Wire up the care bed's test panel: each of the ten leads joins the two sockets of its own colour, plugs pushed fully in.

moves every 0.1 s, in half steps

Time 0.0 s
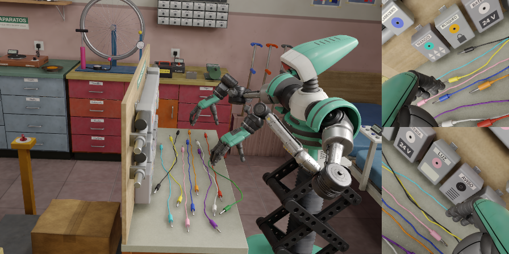C521 R527649658500600500402500481096t515488623i521606624m504606625r487607622l472604602e574637737 L545650564500600500598500519096t515512623i521394624m504394625r488393622l472396602e622641514

hold
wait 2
R500502500e508492503 L500502500e508492501
Re511486505 Le514484502
Re515480506 Le518478500
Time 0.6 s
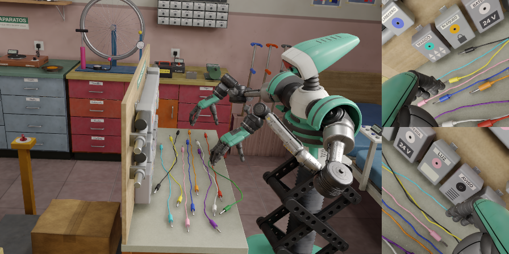C521 R526649658500600500402500481096t515488623i521606624m504606625r487607622l472604602e575636737 L545650564500600500598500519096t515512623i521394624m504394625r488393622l472396602e623639514

Re515480506 Le518480502
Re517476506 Le520476502
R500502500e519472506 L500502500e522472503
Re519468506 Le522468503
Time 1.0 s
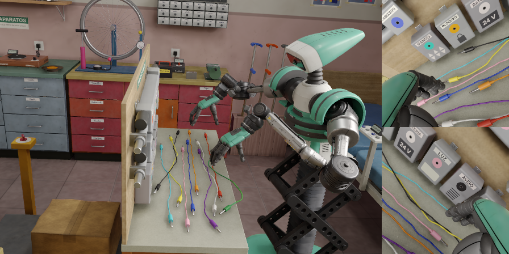C521 R526649658500600500402500481096t515488623i521606624m504606625r487607622l472604602e578631738 L545650564500600500598500519096t515512623i521394624m504394625r488393622l472396602e627634515

R502502500e521466507 Le522466503
Re522466505 L500502500e522466505
Re522466505 Le522464505
Re520466502 Le520464504
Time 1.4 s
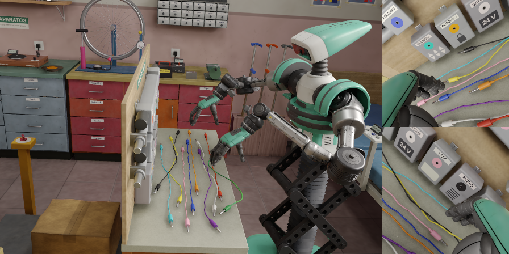C521 R527649658500600500402500481096t515488623i521606624m504606625r487607622l472604602e583624739 L545650564500600501598500519096t515512623i521394624m504394625r488393622l472396602e631627516

Re518466502 Le520464504
Re518466502 Le517466506
Re516466502 L502500500e517466506
R502500500e516466502 Le515466506
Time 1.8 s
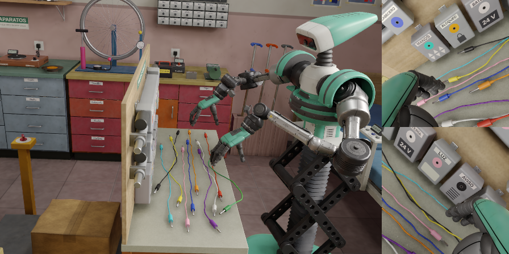C521 R526649658500600500402500481096t515488623i521606624m504606625r487607622l472604602e586616739 L545650564500600501598500519096t515512623i521394624m504394625r488393622l472396602e635620517

Re514466500 Le513466506
Re514466500 L500500500e513466508
Re514466500 Le511466507
R500498500e512468499 Le511468507
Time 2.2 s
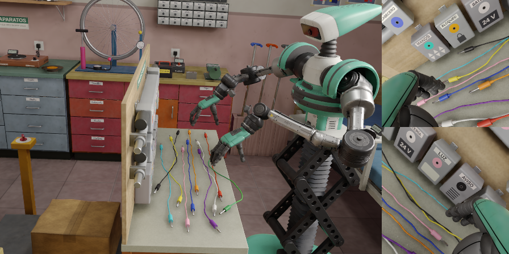C521 R527649658500600500402500481096t515488623i521606624m504606625r487607622l472604602e589609739 L545650564500600501598500519096t515512623i521394624m504394625r488393622l472396602e638612518

Re510474499 L500500498e509472505
Re508478499 Le507478505
Re506482499 Le504482502
Re504486498 L500498500e504486502
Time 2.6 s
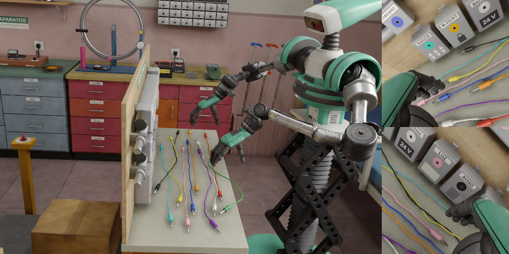C521 R527649658500600500402500481096t515488623i521606624m504606625r487607622l472604602e590604739 L545650564500600501598500519096t515512623i521394624m504394625r488393622l472396602e639607519

R500498500 Le502490502
R500496500
hold
hold
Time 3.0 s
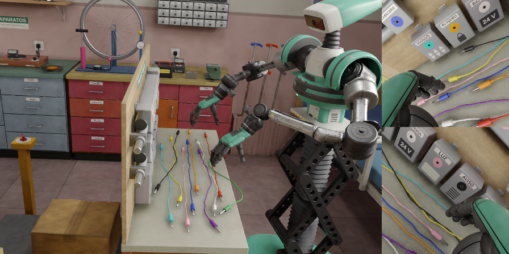C521 R527649658500600500402500481096t515488623i521606624m504606625r487607622l472604602e591603738 L545650564500600501598500519096t515512623i521394624m504394625r488393622l472396602e640606519

L500496500 B502501498
B509505491
B519511481
B528516472
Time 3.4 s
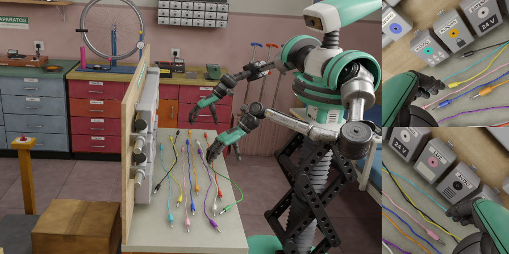C521 R524649659499600500401499485096t515488623i521606624m504606625r487607622l472604602e590603737 L539649565499600500599500516096t515512623i521394624m504394625r488393622l472396602e634606517

B533519467
B536521465
B535520466
B531517469
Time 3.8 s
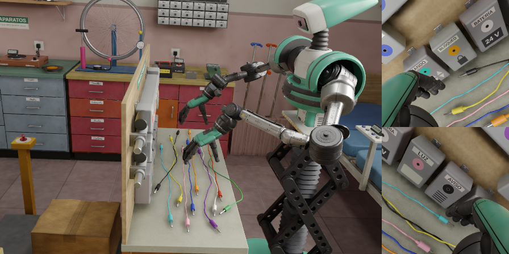C521 R513649659500600501400500494096t515488623i521606624m504606625r487607622l472604602e588603732 L518650564500600501600500506096t515512623i521394624m504394625r488393622l472396602e609606508

B523513476
B513508486
hold
hold
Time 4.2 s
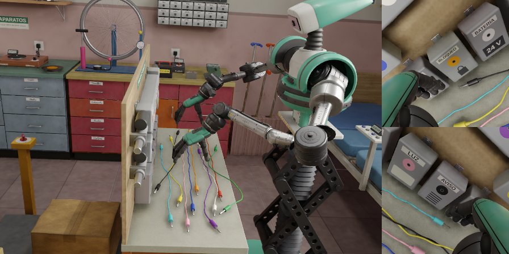C521 R509649661500600501400500498096t515488623i521606624m504606625r487607622l472604602e587603730 L511650566501600501600499502096t515512623i521394624m504394625r488393622l472396602e598606506

hold
hold
hold
hold
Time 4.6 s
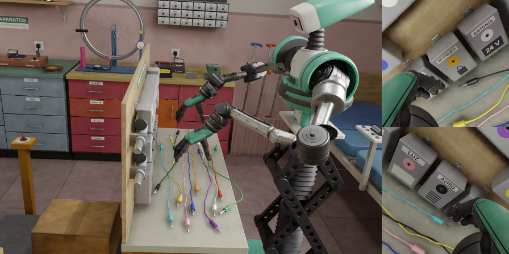C521 R510649661500600500400500498096t515488623i521606624m504606625r487607622l472604602e587603730 L512650566500600501600500502096t515512623i521394624m504394625r488393622l472396602e598606506

hold
hold
hold
E502506
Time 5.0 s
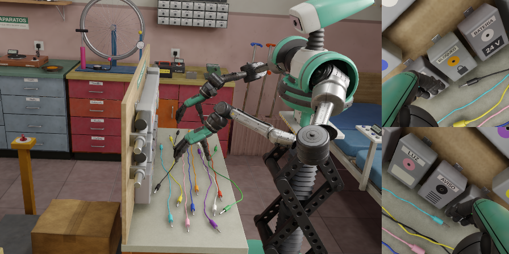C521 R510649661500600500400500498096t515488623i521606624m504606625r487607622l472604602e587603730 L512650566500600501600500502096t515512623i521394624m504394625r488393622l472396602e598606506

E509524
E517545
E520554
E516542
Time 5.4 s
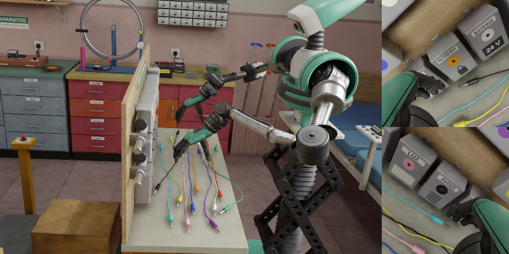C521 R510649661500600500400500498096t515488623i521606624m504606625r487607622l472604602e587603730 L512650566500600501600500502096t515512623i521394624m504394625r488393622l472396602e598606506

hold
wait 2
L500500500
hold
hold
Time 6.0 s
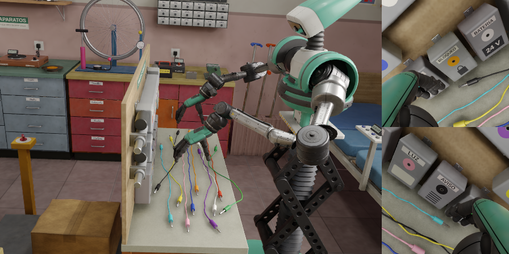C521 R510649661500600500400500498096t515488623i521606624m504606625r487607622l472604602e587603730 L512650566500600501600500502096t515512623i521394624m504394625r488393622l472396602e598606506

hold
Li499500500m500505500r500501500
Li497500500m500529496r500518501l500505503
Li496500500m501553477r501548490l503533506
Li495500500m502552460r502562461l507560489
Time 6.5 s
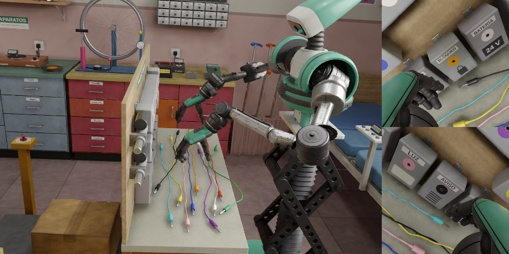C521 R510649661500600500400500498096t515488623i521606624m504606625r487607622l472604602e587603730 L512650566500600501600500502081t515512623i518395624m505437612r488429618l474417609e598606506

Lm502531456r502544449l507557460
Lm501511471r501517458l502529455
Ll501505470
Lr500500494l500500491
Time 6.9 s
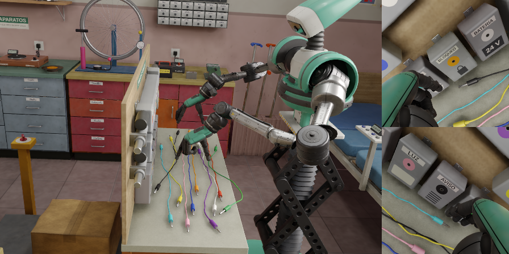C521 R510649661500600500400500498096t515488623i521606624m504606625r487607622l472604602e587603730 L512650566500600501600500502072t515512623i515395624m506457575r489460568l478461563e598606506

Lr501500498l501500498
Rm500499500 Lr501500498l501500498
Ri498500500m500485500r500492501l500499501
Ri496500500m500453485r500462496l502480507
Ri495500500m501445465r502437471l505448498 Ll500500499
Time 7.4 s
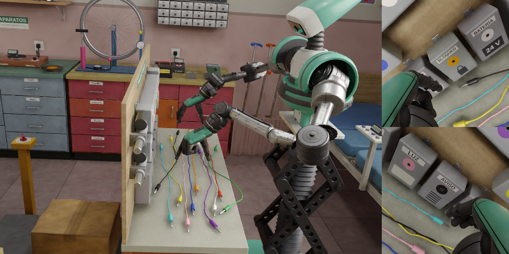C521 R510649661500600500400500498093t515488623i519606624m504586624r487593623l472599605e587603730 L512650566500600501600500502072t515512623i515395624m506457574r490460566l479461560e598606506

Rm502458453r502447450l507438471
Ri498500500m502483464r502474452l505459452
Rm501495483l502486462
Rm501499495r501500491l500500483
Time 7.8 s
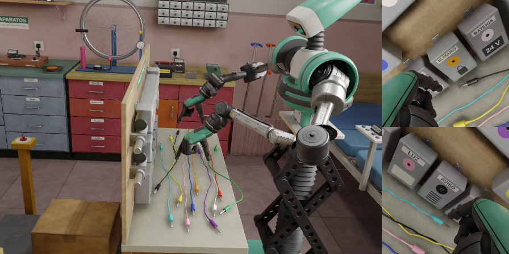C521 R510649661500600500400500498072t515488623i516605624m506544576r489540570l478538565e587603730 L512650566500600501600500502072t515512623i515395624m506457574r490460566l479461560e598606506

hold
Rm500500499r500500498l500501497
Rl501501499
Rl501500499
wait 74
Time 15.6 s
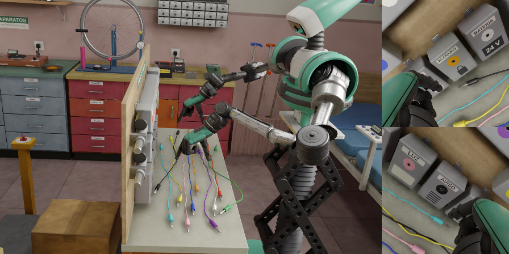C521 R510649661500600500400500498072t515488623i515606624m506544574r490540566l479539560e587603730 L512650566500600501600500502072t515512623i515395624m506457574r490460566l479461560e598606506

R502510500508500500500t500503501i500498501 L503504480492500500500t500497501i500508502
R504520498514500502500t500508501i500492501 L505508460484500498500t500492502i500514502
R504524496520500503500t500511501i500488501 L506512446478500497500t500489501i500516501
R504524498522500503500t500512500i500489500 L506514442476500499500t500488501i500512500
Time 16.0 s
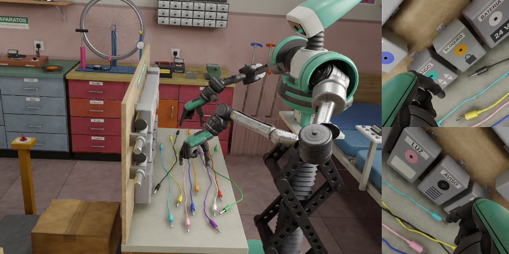C521 R511653661499599511400499498057t515497624i515594627m506544574r490540566l479539560e585605728 L513652557501599489600499502054t515503625i515410626m506457574r490460566l479461560e599604504

R504522498522500503500t500512500i500493499 L508514444476500499500t500490500i500510500
R504522500522500501500t500512500i500492499 L508514444476500499500t500490500i500512500
R502524500524498501500t500514500i500488500 L508514446476500499500t500490500i500512500
R502524498524498501500t500513500i500487500 L508516444476500499500t500490500i500512500
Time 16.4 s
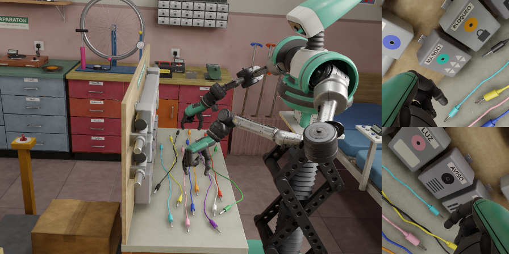C521 R511658662498596527400498497035t515513624i516582625m506544574r490540566l479539560e582608723 L514655545501596473600499502035t515490625i515424626m506457574r490460566l479461560e602602502

R500524498522498503500t500511500i500488500 L508516446476500499500t500491500i500505500
R500524498522500501500t500509500i500488500 L508518446478498499500t500491500i500506500
R498524498524500501500t500507500i500495500 L506520446478498501500t500491500
R494522498524498501500t500502500i500495500 L504522446476500501500t500500499i500502499
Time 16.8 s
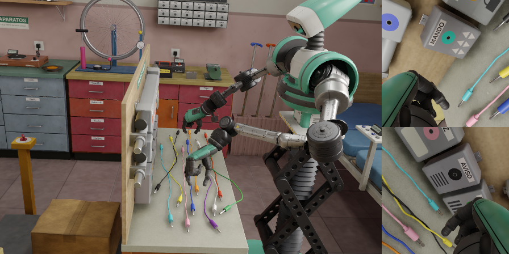C521 R511663662497590542400498497019t515524624i516570625m506544574r490540566l479539560e579612718 L516659533501590457600500503021t515480625i515431626m506457574r490460566l479461560e604601500

R492524498524498501500i499500500 L504524448476500501500t500490498i501512497m500500499r500500499l500500499
R490524498524498499500t500506499i500491499m500500499r500500499l500501499 L501528450476498501500t500497500i500501500m500499500r499500500
R488526496524498501500t500502500i500499500m500500501r500501500l500501500 L497532456478498503500t500496500
R486528496522498501500t501506499i501494499m500500499l500500499 L493534462478500501500t500496500i500501500
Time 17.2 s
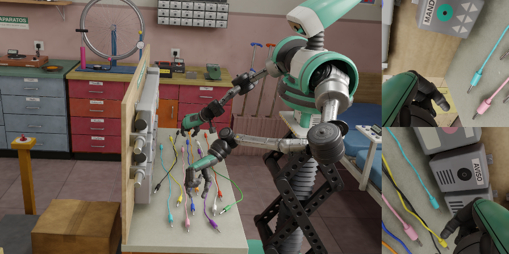C521 R509668662497582557400499495013t515527624i516566625m506543574r490540566l479539559e575614711 L515665523501582443600502504016t515476624i516433625m506456574r490460565l478461559e605602500

R484532496520500501500t500499500i500503500m500500501r500500501l500500501 L487542476480500499500t500499500i499498500r500500501
R482532497518500501500i499502500e481506465 L478546489480500497500l500500501
R482532497514498500500 L474544501484500498500e469532531
R484526498512498500500 L474536505488500498500
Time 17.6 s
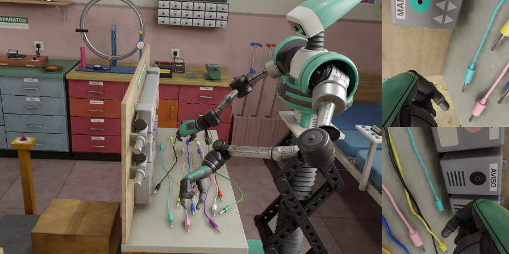C521 R505674662497574567400500495015t515526624i515568625m506544575r490540566l478539560e572616704 L511673520502574433600501504015t515474624i515432625m506456574r490460566l478461560e601608505

R490516498 L484520506
hold
L500498500500500500500
L502498500
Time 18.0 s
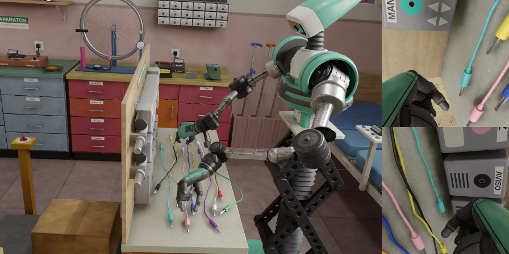C521 R504675662496573568400500494015t515526624i515568625m506544575r490540566l478539560e571616701 L510675520503573432600500504015t515474624i515432625m506456574r490460566l478461560e599610508

R500502500 L500502500
R496520502500502500500 L498522502
R494538504500506502500 L496540506
R494544504500506502500 L498546506
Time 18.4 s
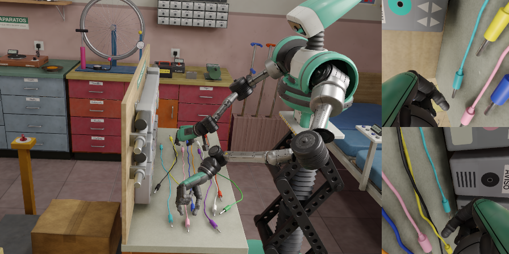C521 R503680662498573568400500497015t515526624i515568625m506544575r490540566l478539560e572618700 L509680521503573432600500504015t515474624i515432625m506456574r490460566l478461560e598612509

R494540504500504500500t500502500i500498500 L498542504t500498500i500502500
R496534502t500504500i500496500 L500536502t500496500i500504500
R500526500 L500526500t500496500
R502514500t500503500i500496500 L500514500t500496500i500504500
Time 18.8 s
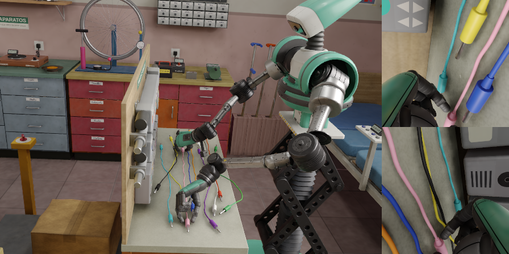C521 R502687662499573568400500498010t515529624i515564625m506543575r490540566l478539560e572620696 L509687521503573432600500504010t515471624i515435625m506456574r490460566l478461560e597615513

Rt500503500i500496500 Lt500496500i500504500
R500504502i500496500 Li500504500
Rt501503500i501494500 Lt500496500i500505500
Rt500503500i501494500 Lt500496500i500505500
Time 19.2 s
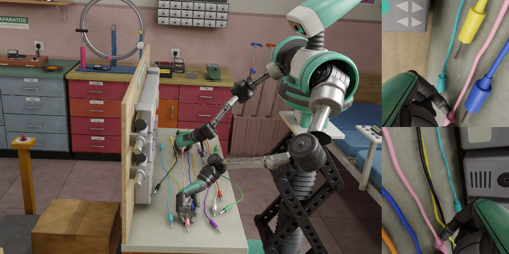C521 R502687662498573568400499498006t515532624i515562626m506543575r490540566l478539560e572620696 L509687522503573432600500504005t515467624i515439626m506456574r490460566l478461560e597615513

R502502502t500503501i501493500 L500498500t500496500i501505500
Rt500503500i501492499 Lt501498499i501503499
Rt500502500i501495499 Lt501494498i501507497m500500498r500500498l501500498
Rt500504498i501492497m500500499r500500499l500500499 Lm500500497r500500497
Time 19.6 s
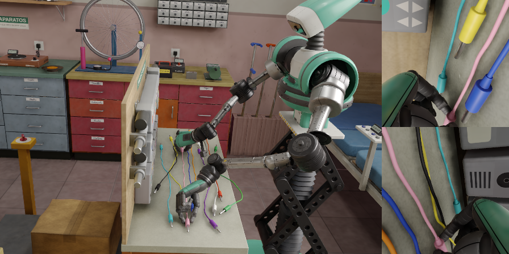C521 R502686662498573568400499498004t515533625i515560627m506543575r490540566l478539560e572620696 L509687521503573432600500504003t515467624i516441625m506456573r490460565l479461559e598615513

Rt501509497i502488496m500500497r500500497l500500497 Lt500495499i500505499m500500497l501499497
Rt502513496i503484495l501500497 Lt501494499i501505499m500500497r500500497l501500497
R502500502t502516495i503482494m500500497r500500497 L500496500t501493498i501506498m500500497r500500497l501500497
R504492502m500500497r500500497l501501497 L500490502t500492498i501508498m500500497r500500497l500500498
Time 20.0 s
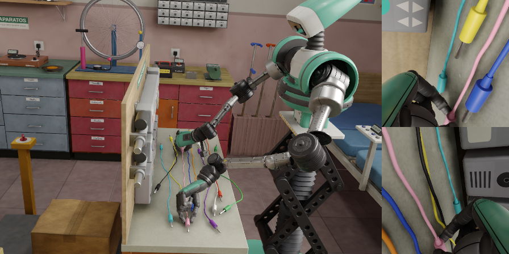C521 R502686662498573568400500498002t515534624i516558626m506544571r490540563l479539557e572620696 L509687521503573432600500504003t515466624i516441625m506456570r490460562l479461555e598615513

R504474500i503482493m500500497 L500472504m500500497r500500497l500499498
R508452496t501512497i502487496m500500497r500500497 L502456510500502500500m500500497l500499498
R524434497502492496500t500508498i501492497m500500497r500500497l500500498e497478536 L505444530500512498500
R542426499502484490500m500500497l500500498e500472552 L506440552500524496500t501492498m500500497r500499498l500499499
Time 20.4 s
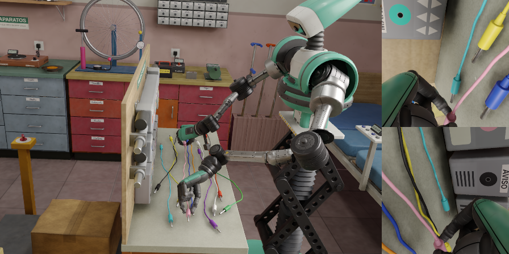C521 R506676662497573569400501494003t515533625i516558626m506544567r490540559l479540554e572618700 L509678526499573432600499498003t515466624i516441626m506455566r490460559l479460553e598613510

R554422502504476488500t501510497i502490497m500500497r500501498l500500498e506470558 L506440570500532496500
R560422502506474486500t501512496i502488496m500500497r500501498l500501498e510470556 L508444578498536496500t501490497i501509497l500499499
R556422498506472486500t501513496i502486496m500500497e509468548 L508450582498538496500t501492498i501507498r500499499
R546422491506470486500t501514495i502485494m500501498r500501498 L507456586500538494500
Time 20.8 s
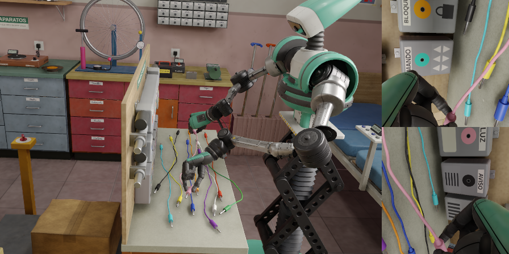C521 R517660661490571570404511475003t515534624i516558626m507544564r490541557l478541552e574611712 L510666542484573433596497473003t515466624i516441626m506455565r490459558l478459552e599609507

R532420485506468488500t502516495i503483494l500501499 L505466590498538494500t501490497i501509497m500500499r500499499e486492502
R519420481504468490500t502517494m500501499r500501499 L505474596498538494500t501492498i501507498
R505420474504466492500r499502499 L507484602498538494500
R497420468504464494500 L509492608496538494500
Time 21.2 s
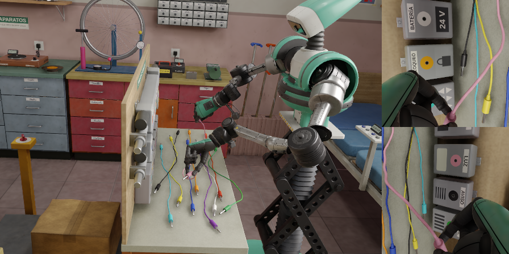C521 R520644657477570568413517453003t515534624i516558626m507545563r490543556l478542551e573605717 L511661563469573439585492448003t515466624i516441626m506455564r490458557l478459552e595609509

R489418464504462496500t502512497i502488496 L509496610496538496500m500500501
R485420464504462496500t501507498i501491497 L509498610496538496500
R483420463504462496500m500500501r500500501e476460499 L509498608496538494500e463514537
R483420461504462494500t501509497l501499501 L507498608496538494500e461510541
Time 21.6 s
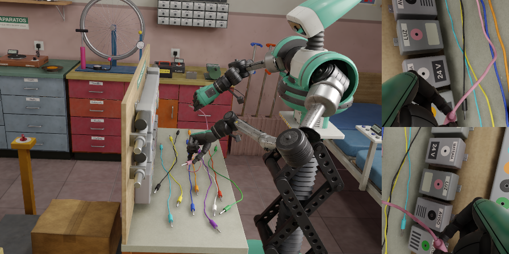C521 R516627649461568562430522432004t515533624i516558626m507545563r490543556l478542551e569598717 L513661586456572447567487427003t515466624i516441626m506455565r490458557l478459552e589614517

R483420463502462494500t501511497i502490497 L507498608496538494500i501508497e461510545
R481422463502462496500t501513496i502488496 L507498608498538494500m500500499
R481430467502462496500t501514495i502486495m500500499r500500499l500500499 L503500604498536496500t502491497i502509497
R477436473502462496500t502515495i503484494 L495500598500536496500i501508497
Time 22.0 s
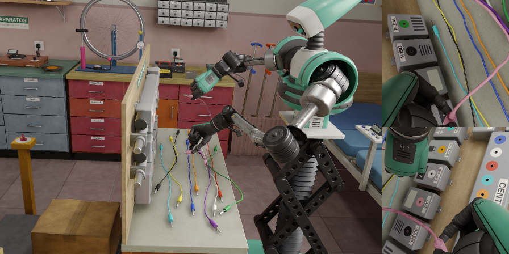C521 R512611641448569551452525416003t515534624i516558626m507545563r490543556l478541551e565590716 L513661608445572458545483412003t515466624i516441626m506455564r490458557l478459552e581616527

R471454481502462496500t502517494i503483493 L485500586504536498500t502490497i502510497r500499499l500500499
R464472491500462496500i503483494 L474502573508534498500t501488496i501511496m500500499
R458494501500462494500 L458504557510532500500t501487496i502513496
R452510513498462496500t502516495 L447506544514530500500t501485495i502514495
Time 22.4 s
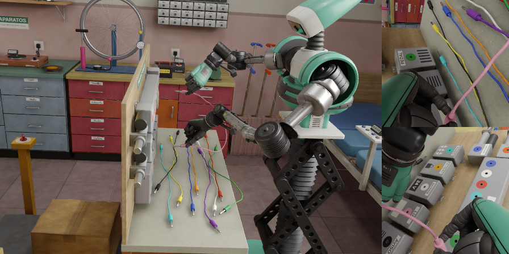C521 R504607639439570536477528407003t515534624i516558626m507545563r490543556l478541551e565587718 L507661623438574476523487403002t515466624i516441626m506455563r490457556l478459551e575615534

R447528520498462496500 L435506532518530503500t502484495i503516494
R447534524496464496500 L431506524518528503500
R457532519498472498500 L444506516516522502500
R470522513498480500500 L460502509512514502500
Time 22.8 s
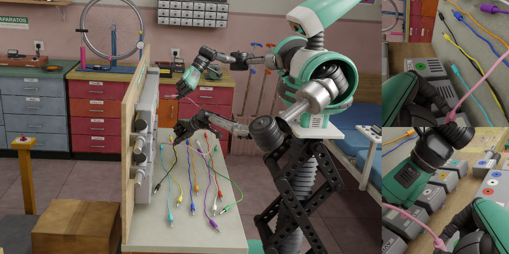C521 R493613642434572520499526404003t515534624i517558626m507545563r490543556l478541551e569588722 L494663630434575495505498400002t515465624i516441626m506455563r490457556l478459551e570611537

R486512508t502514496i502485495 L480500501t501487496i501513496
R496502504500496500500t502509497i501490497 Lt501492497i501509497
Rt501508498i500492497 L500498500t501493498i501507498
Rm500499501r500500501l501500501 Lm500500501
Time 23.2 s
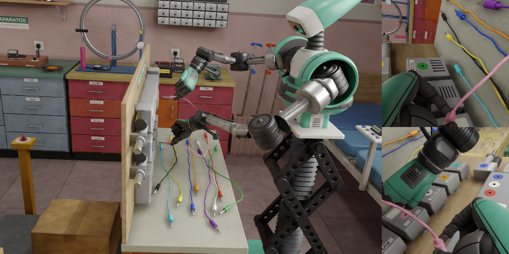C521 R492614643433572518503526403004t516534624i516558626m507545563r490543556l478541551e570589722 L493663630434575497504500400003t515466624i516441626m506455563r490457556l478459551e569610538

Lr500500501
Ll501500501
R500500498
hold
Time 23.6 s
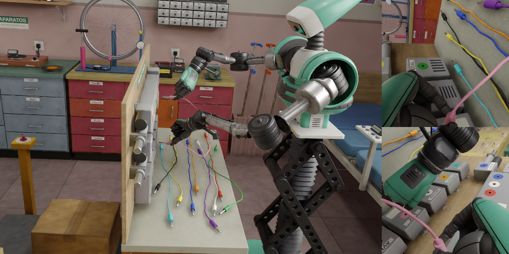C521 R492614643433572518503526403003t516533625i516558626m507544564r490543557l479541552e570589722 L493663630434575497504500400003t515466624i516441626m506455564r490457557l479459552e569610538

hold
hold
L500500500
hold
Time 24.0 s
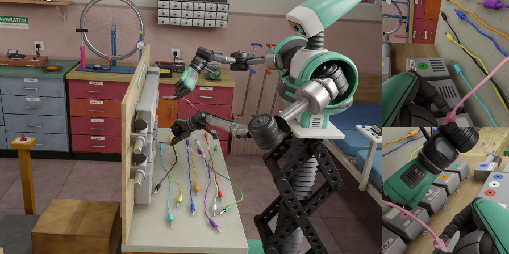C521 R492614643433572518503526403003t516533625i516558626m507544564r490543557l479541552e570589722 L493663630434575497504500400003t515466624i516441626m506455564r490457557l479459552e569610538

hold
hold
hold
hold
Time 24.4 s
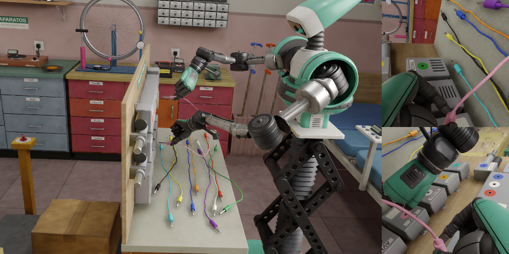C521 R492614643433572518503526403003t516533625i516558626m507544564r490543557l479541552e570589722 L493663630434575497504500400003t515466624i516441626m506455564r490457557l479459552e569610538

hold
hold
hold
hold
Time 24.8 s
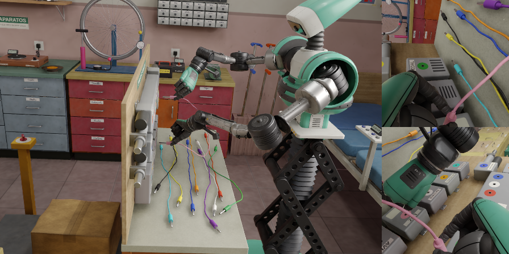C521 R492614643433572518503526403003t516533625i516558626m507544564r490543557l479541552e570589722 L493663630434575497504500400003t515466624i516441626m506455564r490457557l479459552e569610538

hold
hold
hold
hold
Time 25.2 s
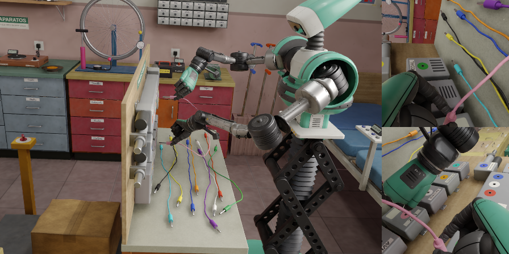C521 R492614643433572518503526403003t516533625i516558626m507544564r490543557l479541552e570589722 L493663630434575497504500400003t515466624i516441626m506455564r490457557l479459552e569610538

hold
hold
R492496500500500498500 L498500496500502500500
R484494498500500496500 L496500492
R480494497 L492500492
